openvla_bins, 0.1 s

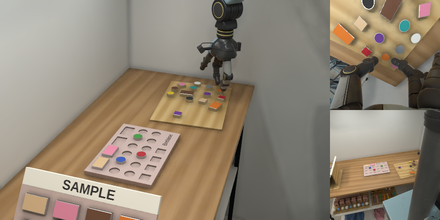R 211 -106 1620, -2 89 46, -25 -45 86, 34, tips 0 -30 176, 30 125 156, 0 27 178, -30 123 159. Camera 694, 3 -89 -46

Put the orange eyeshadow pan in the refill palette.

128 130 130 128 126 127 57 128 128 128 128 128 128 128 128 128 128 128 128
